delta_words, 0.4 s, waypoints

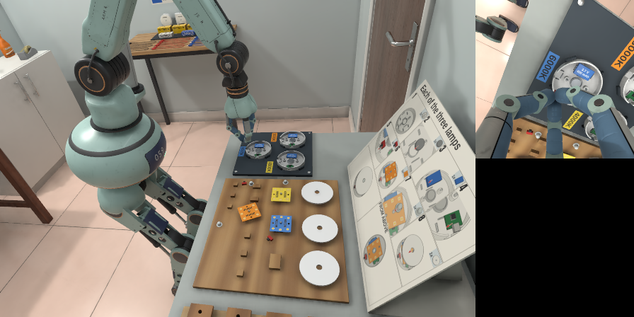R -55 543 801, 0 100 1, 98 0 -21, 3, tips 0 -8 145, 8 4 145, -9 5 145. Base. Camera 617, -9 61 79, 99 14 0

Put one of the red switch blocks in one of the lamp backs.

R right 3 down 28 away 14 ccw 1 close 3t500508495i487493491m512494492 B500500500
